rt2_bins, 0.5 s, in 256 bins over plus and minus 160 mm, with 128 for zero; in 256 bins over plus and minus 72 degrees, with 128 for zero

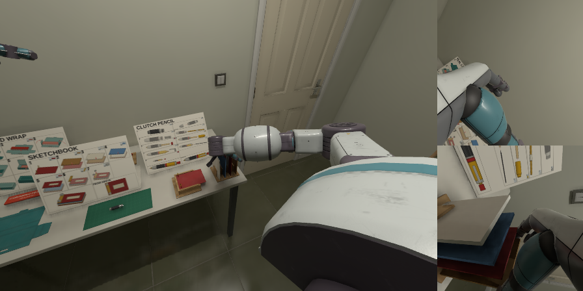R 566 -602 148, -25 -68 -69, 94 -34 0, 85, tips 21 -14 152, 22 129 153, 8 54 93. L 717 18 692, 47 -83 -30, -86 -51 4, 119, tips 21 14 152, 30 -130 154, 6 -130 154. Base. Head -42 38. Camera 92 -58 760, 58 -53 -62, -67 -74 0

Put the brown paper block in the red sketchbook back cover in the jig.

0 128 128 128 128 128 128 115 128 138 129 127 115 130 128 128 128 128 128 128 128 128 128 0 128 128 128 128 128 128 128 128 128 128 128 128 128 128
